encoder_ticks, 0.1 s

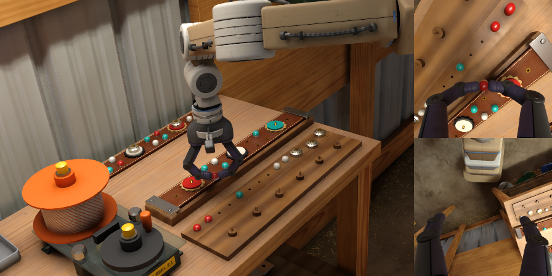R joints 136 -11 -99 91 -70 44 107, 285 16 303, 0 0 -100, 0 100 0, 126, tips 0 -74 146, 0 74 147. L joints 101 72 -122 82 -69 6 -10, 326 563 52, -1 0 -100, 34 94 0, 11, tips 0 15 129, 0 -12 130. Torso joints 578. Base. Camera -618 887 717, 83 -28 -49, -37 -92 -11
3594,1927,925,3086,1257,2548,3262,126,0,-74,146,0,74,147,3194,2868,662,2981,1265,2115,1939,11,0,15,129,0,-12,130,578,0,0,2048

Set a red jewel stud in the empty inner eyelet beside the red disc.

3594,1927,927,3088,1257,2548,3264,126,0,-74,146,0,74,147,3161,2781,674,2900,1279,2150,1953,0,0,10,127,0,-4,126,578,0,0,2048
